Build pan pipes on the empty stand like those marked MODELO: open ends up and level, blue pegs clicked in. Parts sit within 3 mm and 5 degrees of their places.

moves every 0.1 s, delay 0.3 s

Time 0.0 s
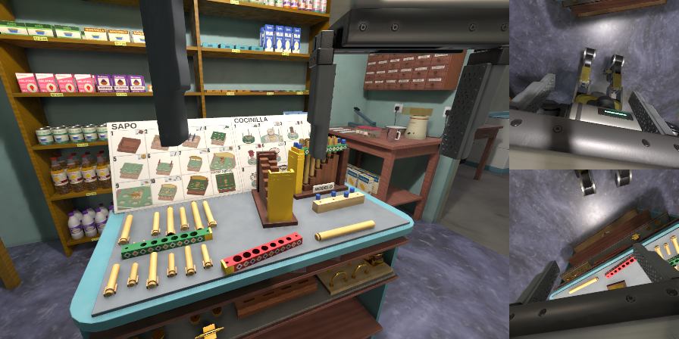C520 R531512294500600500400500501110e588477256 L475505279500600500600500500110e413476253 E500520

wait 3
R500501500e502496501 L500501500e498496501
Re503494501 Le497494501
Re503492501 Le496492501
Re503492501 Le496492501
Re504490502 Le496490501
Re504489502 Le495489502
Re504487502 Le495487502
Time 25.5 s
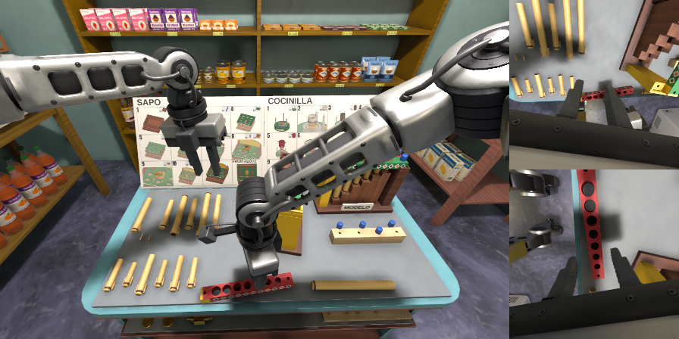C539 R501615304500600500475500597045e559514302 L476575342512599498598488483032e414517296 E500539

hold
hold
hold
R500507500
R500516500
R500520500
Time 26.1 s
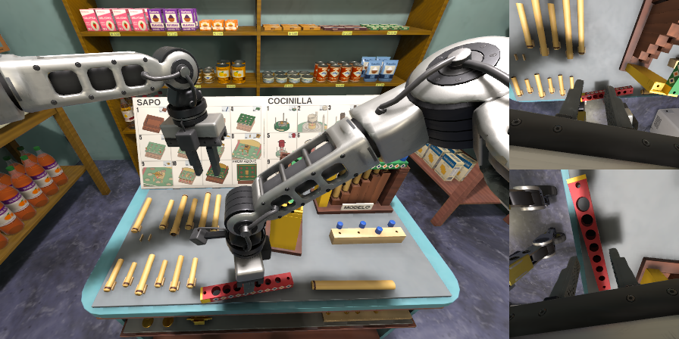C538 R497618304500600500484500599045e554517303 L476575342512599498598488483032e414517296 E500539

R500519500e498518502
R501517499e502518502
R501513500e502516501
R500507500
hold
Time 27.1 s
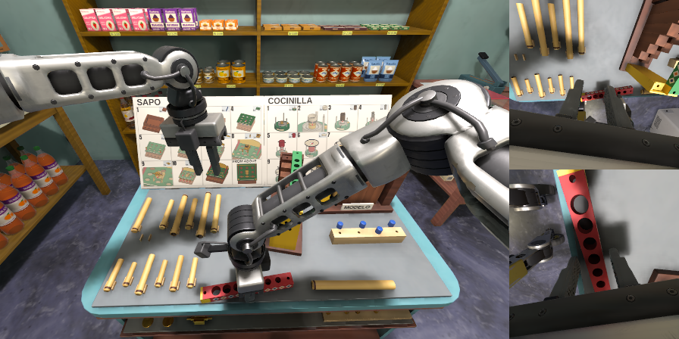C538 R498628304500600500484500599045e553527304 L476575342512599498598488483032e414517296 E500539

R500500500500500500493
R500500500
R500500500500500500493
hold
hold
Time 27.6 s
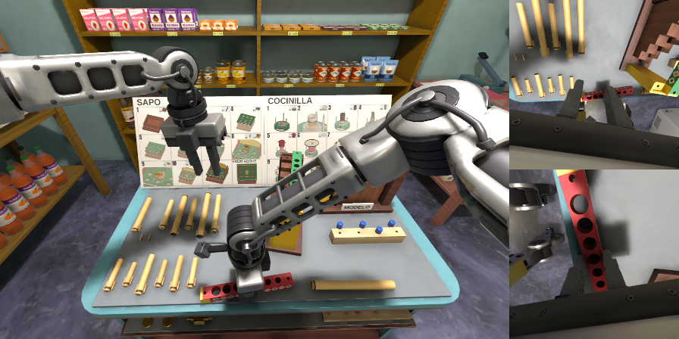C538 R498628304500600500484500599026e553527304 L476575342512599498598488483032e414517296 E500539

hold
R500492500
R500481500
R500469500500498500500
R500460500500496500500
R502453500499491499500
R504449501498485498500
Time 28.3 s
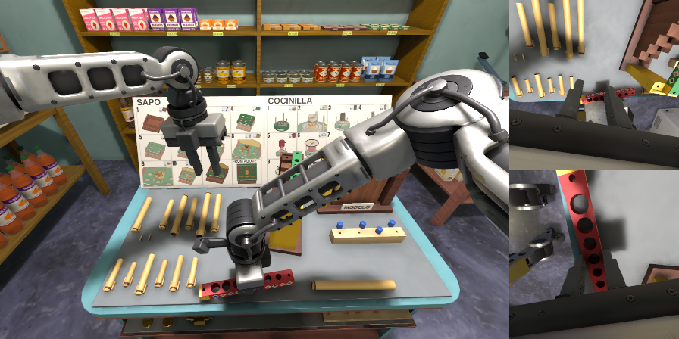C539 R498623304500600500483500599026e554524304 L476575342512599498598488483032e414517296 E500539

R507448502498483498500
R509448503498483498500
R511449505498483498500
R513451507498482499500e518478489
R514457513499482499500
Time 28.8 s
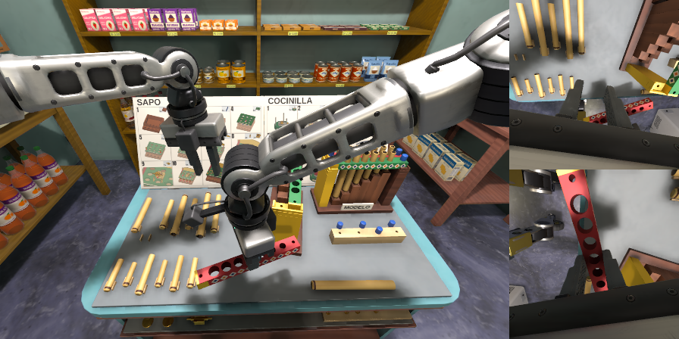C539 R500596305502600498461502592026e562510301 L476575342512599498598488483032e414517296 E500539

R515465519499482498500
R515475527498482498500 L500500500
R514483534498482498500
R514492540499482498500
R514498545499482498500
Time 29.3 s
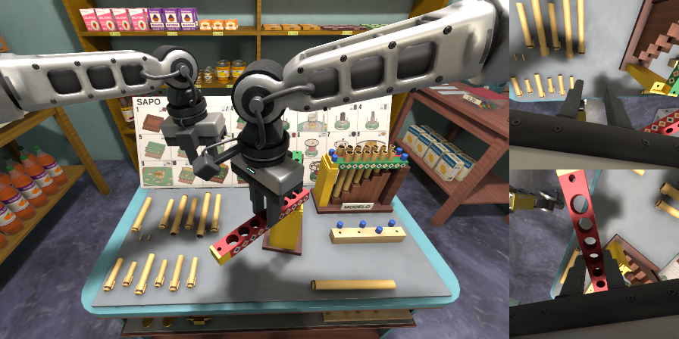C538 R507573312506600497433506574026e571500296 L476575342512599498598488483032e414517296 E500539

R514504548499482498500
R514509550499482498500e486514508
R514512550499482498500
R513514549500482499500
R510517541500483499500
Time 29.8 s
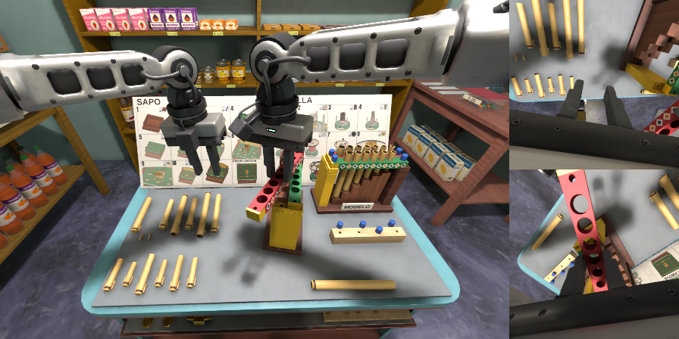C539 R515571335510599496413511548026e571505298 L476575342512599498598488483032e414517296 E500539

R508518531500485498500
R504517517500490499500
R501515507
R499509501
hold
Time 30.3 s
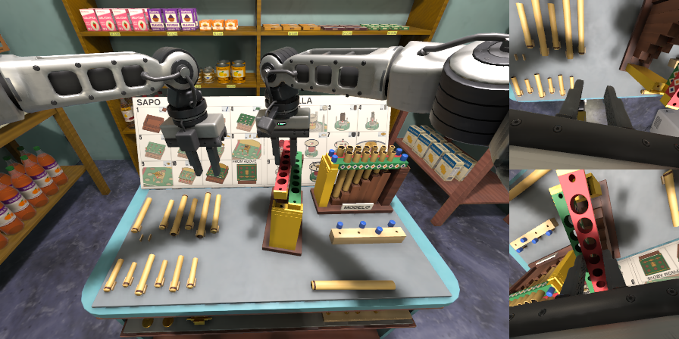C539 R521579356513599497403514520026e560516302 L476575342512599498598488483032e414517296 E500539

hold
hold
R500505501
R500510501
R500512500
R500510500
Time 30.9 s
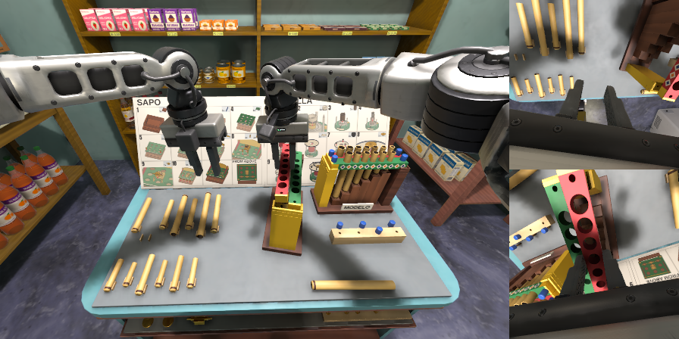C538 R521583357513599497403513518026e559518303 L476575342512599498598488483032e414517296 E500539

R500506500
hold
hold
hold
R500500500500500500510
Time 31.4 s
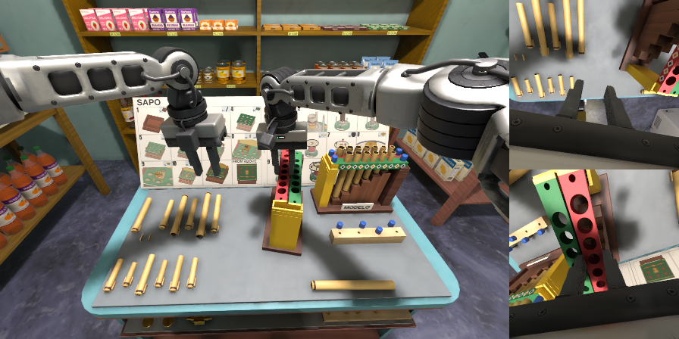C539 R521588357513599497403514518026e559521303 L476575342512599498598488483032e414517296 E500539

R500500500500500500506
hold
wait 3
R500495500
R501487500
R509481497500500501500
